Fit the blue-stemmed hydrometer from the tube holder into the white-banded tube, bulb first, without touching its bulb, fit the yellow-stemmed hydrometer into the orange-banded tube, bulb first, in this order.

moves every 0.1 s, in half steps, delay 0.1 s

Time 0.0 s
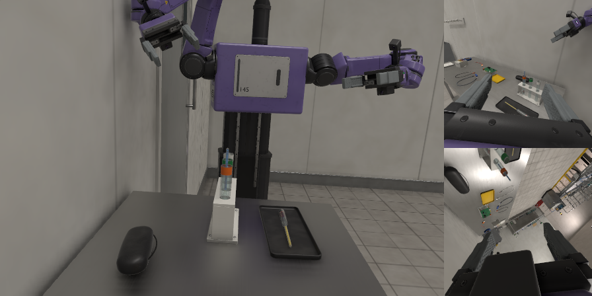C513 R474496478550550429585458531094e491434580 L591508494418510444446518582094e668492602

hold
R500504500 L500504500
R500516500e500516500 L500516500e500516500
R500534500e500534500 L500534500e500534500
R500554500e498550499 L500554500e500550500
R500568500e498556496 L500568500e501560498
R500566500e498556496 L500566500e501560498
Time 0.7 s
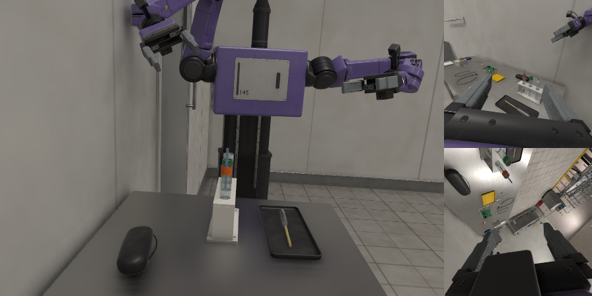C513 R474502478550550429585458531094e491440579 L591514494418510444446518582094e668498602

R500560500e499556497 L500560500e500556500
R500556500e500556500 L500554500e500554500
R499556502e500556500 L500556500e500556500
R500554500e500556500 L500554500e500556500
R500550500e501556503 L500550500e500554500
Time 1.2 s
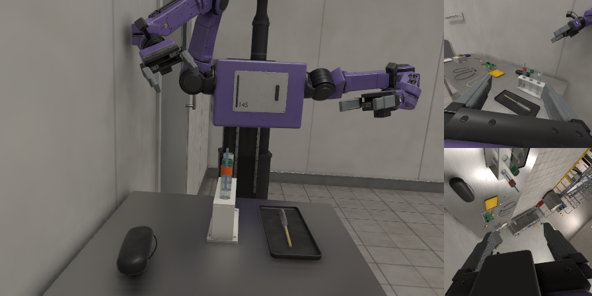C513 R474514478550550429585458531094e490451579 L591526494418510444446518582094e668509601

R500538500e503554507 L500540500e499550502
R500524500
hold
hold
hold
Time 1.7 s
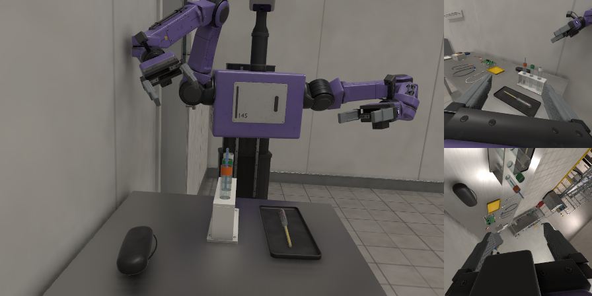C513 R474520478550550429585458531094e491458580 L591532494418510444446518582094e668516602

R500502500500500500497
R503502499501494503500
R506504499502488508492
R512506496502478516500
R516508494502470523492
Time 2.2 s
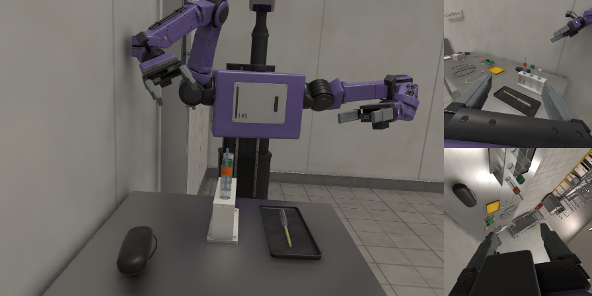C513 R475520478552552432585461535083e490458579 L591532494418510444446518582094e668516602

R522510492502464527500
R523512494502460530492e504510467
R523512494502458530500e506512466
R522512492501458532492
R522512492501458532500
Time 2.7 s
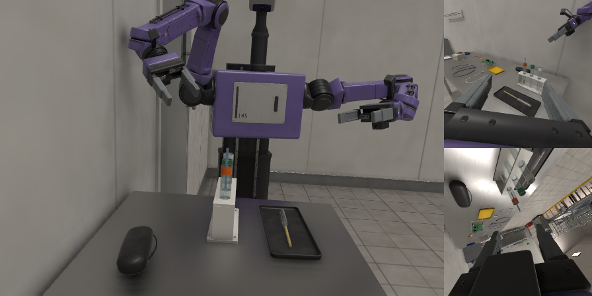C513 R479523477557563447579477557059e491460573 L591532494418510444446518582094e668516602

R522514492501456532492
R520512494504456531500
R519512493504456531494
R519512493502458530500e512518467
R518512490502458530495
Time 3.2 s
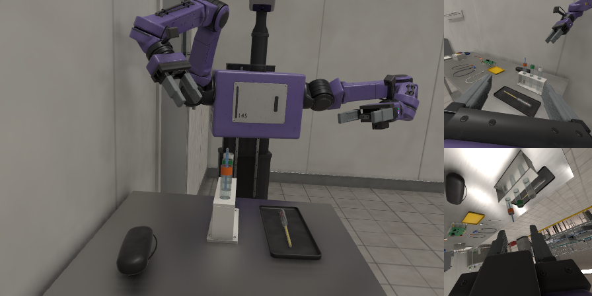C513 R483525475555576465562491578045e491463566 L591532494418510444446518582094e668516602

R520512491501458532500
R520512491501458532496e496512476
R518512490501458532500
R518512490500458529497
R516512489500456529500e495512478
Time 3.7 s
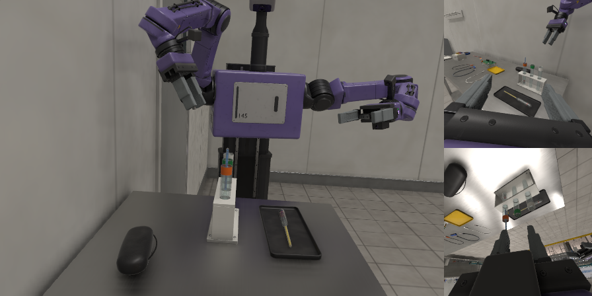C513 R487528473545587481538501593033e492466561 L591532494418510444446518582094e668516602

R518510490500456529500e496514476
R518510488500456529500e498514477
R518510488499456531500e497514479
R518510488499456531500e501514479
R518510488499456531500e500514481
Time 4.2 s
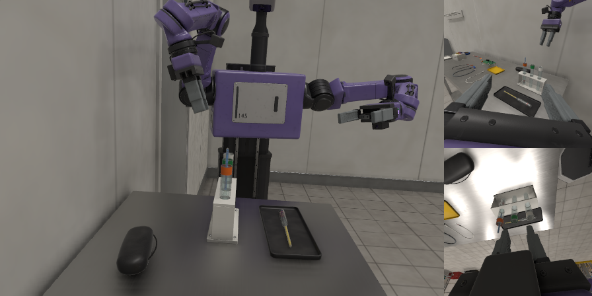C513 R491530471530595493507505600033e491469557 L591532494418510444446518582094e668516602

R518510488498458529500e501514479
R519510486498456529500e499514483
R517510485496456528500e501512484
R518510483494456527500e501510487
R518508483493456526500e506508490
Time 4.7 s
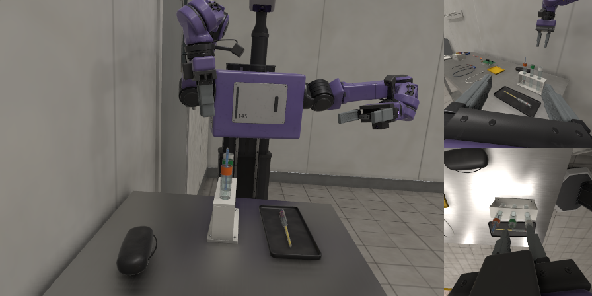C513 R494532468512599497476505597033e492471553 L591532494418510444446518582094e668516602

R519508481490456527500e506506494
R519508481488456526500e508504498
R520508480487456527500e506502502
R519508479484456525500e507498504
R520506477482456524500e505496508
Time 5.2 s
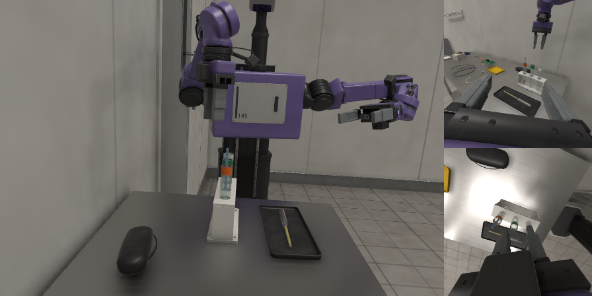C513 R498534464495599491447505585033e493472553 L591532494418510444446518582094e668516602

R520506477480456523500e505494510
R521506478481458521500e501492513
R523506479480456520500e499488513
R524506477480456520500e504488517
R524506477477456521500e505488518
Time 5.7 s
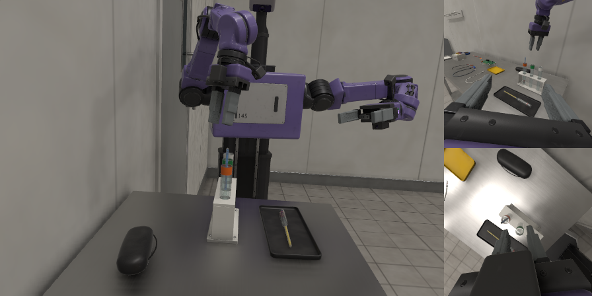C513 R502535460486596475424505564033e493471555 L591532494418510444446518582094e668516602

R524506477477456521500e500490514
R524504477478458519500e500490514
R523504479481460519500
R518502483484466514500
R513502487488474511500
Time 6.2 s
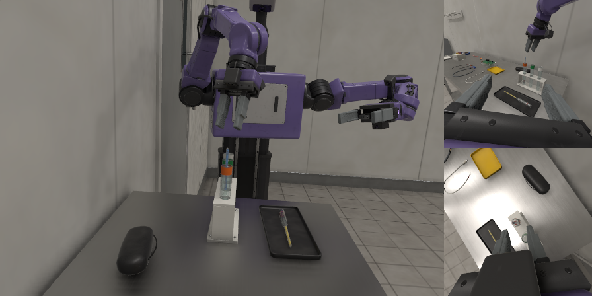C513 R507536455483589457408501540033e494469558 L591532494418510444446518582094e668516602

R508500491
hold
hold
hold
hold
R498514496
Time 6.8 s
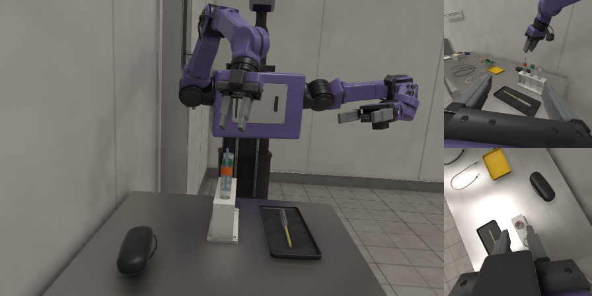C513 R508536454483587454406500534033e494469558 L591532494418510444446518582094e668516602

R495530490
R492546483
R492554478
R491558477
R492554478
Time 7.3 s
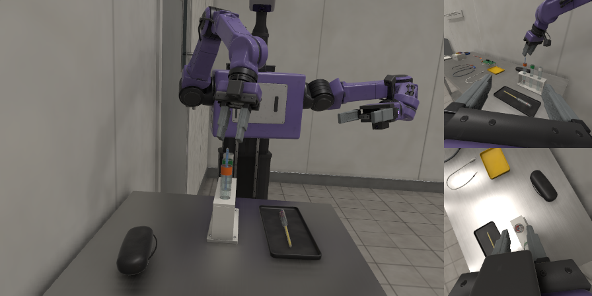C513 R507544451483587454406500534033e495472554 L591532494418510444446518582094e668516602

R491548480
R494540484
R496526488
hold
hold
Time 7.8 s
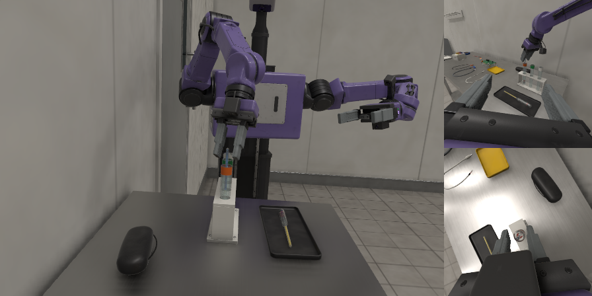C513 R505552448483587454406500534033e495475550 L591532494418510444446518582094e668516602

hold
hold
R500500500500500500467
hold
hold
hold
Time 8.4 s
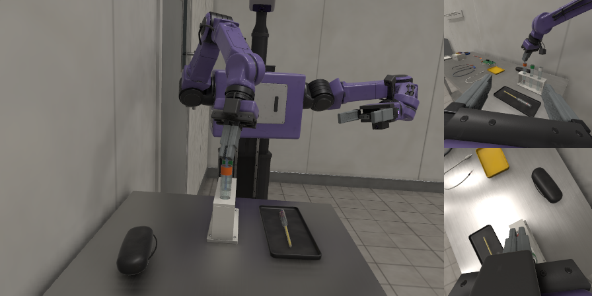C513 R505552448483587454406500534005e495475550 L591532494418510444446518582094e668516602

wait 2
R499484502
R499464502
R500436500
R500416500
R500402500
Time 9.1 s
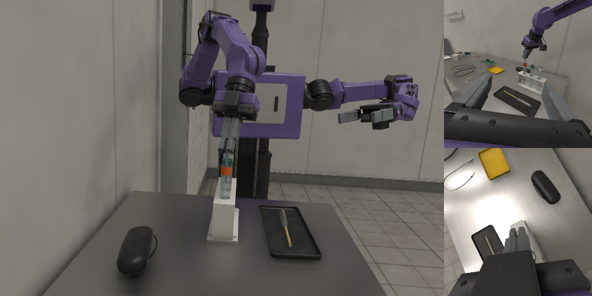C513 R505544448483587453406500534005e494473552 L591532494418510444446518582094e668516602

R499396502
R500392500
R500392500
R498392499
R499392502
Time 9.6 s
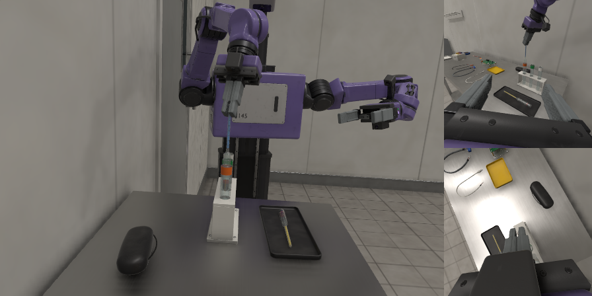C513 R506523448483587454406500534005e492471554 L591532494418510444446518582094e668516602

R499398513500504500500
R501410532500508500500
R503440566500518500500
R503472599500526500500e506452583
R504496619500532500500e498448596
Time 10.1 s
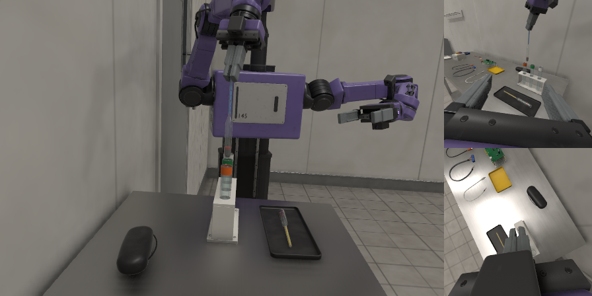C513 R506508456480587455409500541005e492466561 L591532494418510444446518582094e668516602

R503508621500532500500e488454590
R502510601502528501500e482466569
R502510575503520499500e480476546
R500508545503512499500e484486525
Re491494511
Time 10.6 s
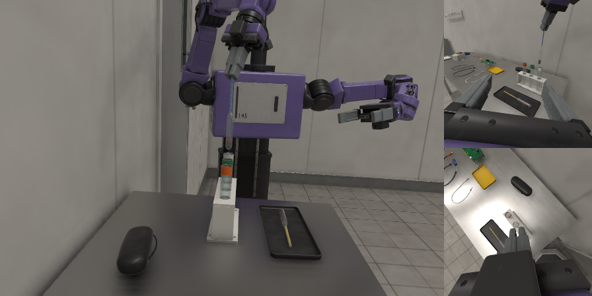C513 R506509474473587459417501556005e489459575 L591532494418510444446518582094e668516602

hold
hold
hold
R500510500
R500522500
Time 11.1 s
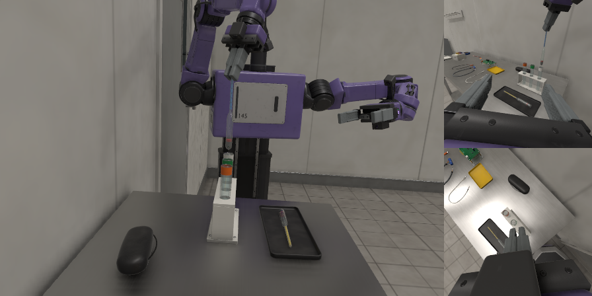C513 R506509475472587459417500556005e489459575 L591532494418510444446518582094e668516602

R500532500
R500536500
R500544500
R500552500e494502491
R500570500e488502482
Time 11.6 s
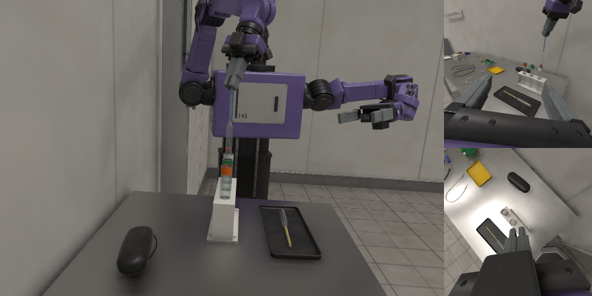C513 R506517475472587459418500557005e489459575 L591532494418510444446518582094e668516602

R500586500e491504480
R500600500e501508479
R502604501e513512480
R502604501e520514477
R501602503e513514473
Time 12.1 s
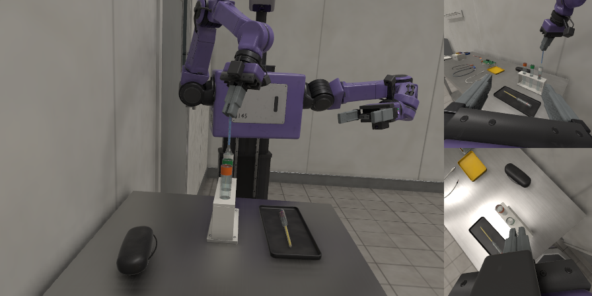C513 R506536475472587459418500557005e490461570 L591532494418510444446518582094e668516602

R499592502e503514469
R499578502e502514471
R500558500e504512479
R500540500e507508485
Re505504492
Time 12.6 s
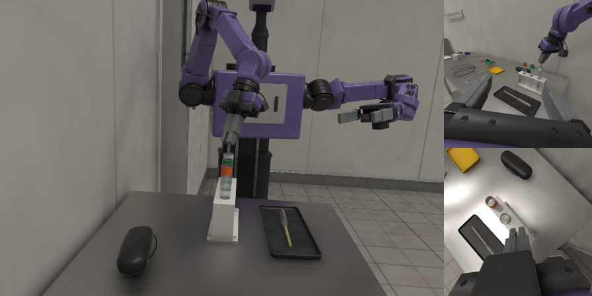C513 R506550475472587459417500556005e491464565 L591532494418510444446518582094e668516602

hold
R499502502
hold
hold
hold
R500500500499500502515
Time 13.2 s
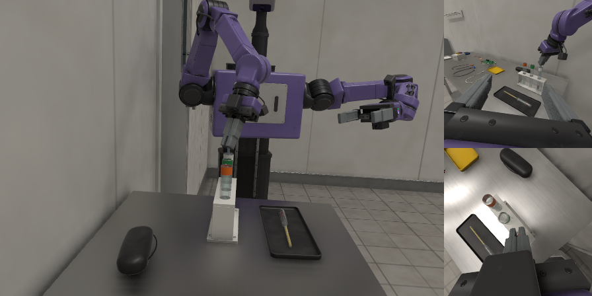C513 R506552475472587459417500556005e491464565 L591532494418510444446518582094e668515602

hold
hold
hold
hold
hold
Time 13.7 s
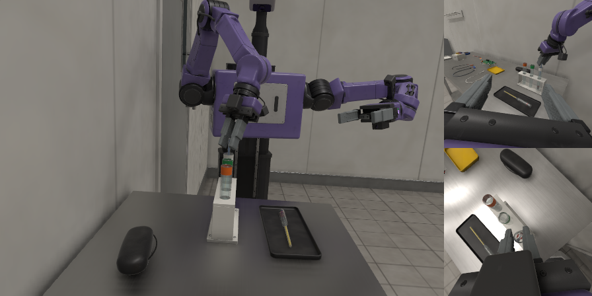C513 R506552475472587459417500556020e492464565 L591532494418510444446518582094e668515602

hold
hold
R502484504501500498504
R506466506501500498512
R512442508
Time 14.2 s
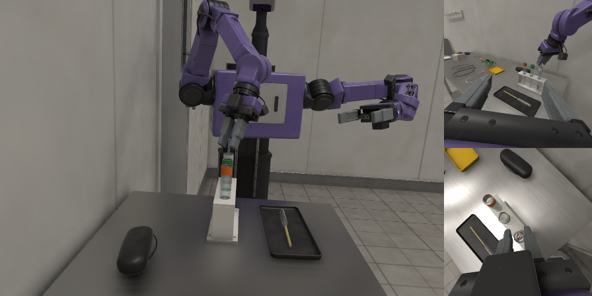C513 R507550476472587459417500556032e491463566 L591532494418510444446518582094e668515602

R521432501501496498500
R537448472503484499500e481506481
R556476436507472497500
R568510408509464497500
R574532396509460497500
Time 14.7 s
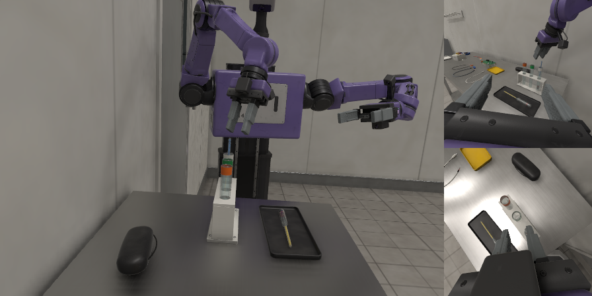C513 R515542469478588459411500546032e488465561 L591532494418510444446518582094e668516602

R577550395508460495500
R578562401505460496500
R578576412504462498500
R574590422502464497500
R571602434501468498500
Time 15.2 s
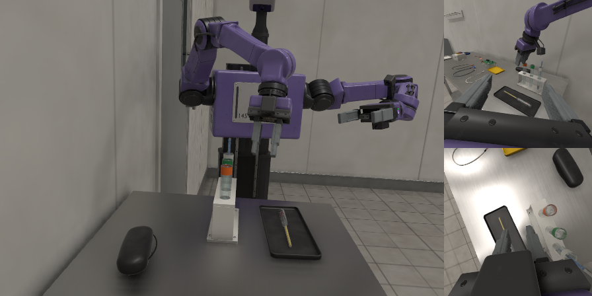C513 R530554450490591460402499522032e492483542 L591532494418510444446518582094e668516602

R568612446498474499500
R559614460496478500500
R553612472496482500500
R541594481496486500500
R531572489
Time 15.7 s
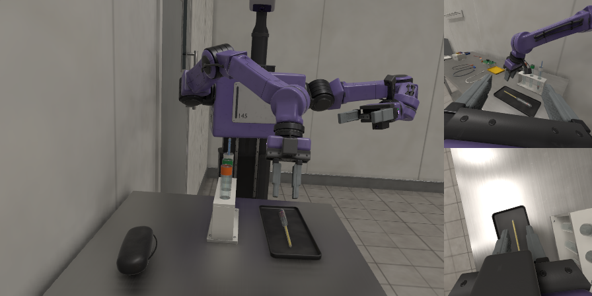C513 R541575442496591458400499507032e500503533 L591532494418510444446518582094e668516602

R518542495
hold
R503506499498498499500
hold
hold
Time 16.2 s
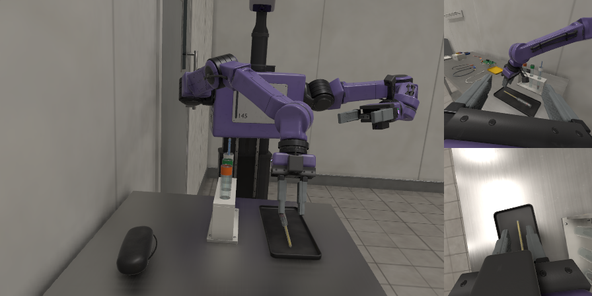C513 R543580441498590457400500505032e501507532 L591532494418510444446518582094e668516602

hold
R500516496
R500532488
R499552483
R499562480
R499562483
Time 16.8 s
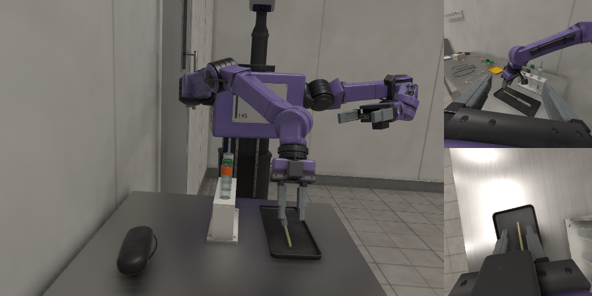C513 R543585439498590457400500505032e502514531 L591532494418510444446518582094e668516602

R499554487
R500542493
R499532497
R501520498
R500510500
